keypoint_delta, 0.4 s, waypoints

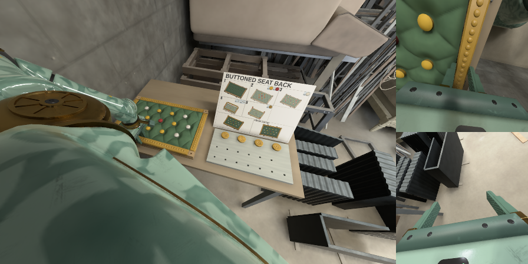R 397 823 -380, 71 68 22, 10 20 -97, 110. L -289 569 365, -4 100 1, -28 0 -96, 29. Base. Head 43 54. Camera 1478, 0 81 58, 100 0 0

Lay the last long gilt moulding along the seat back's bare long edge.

R500500500 L497508501512501508506501488 B500500500
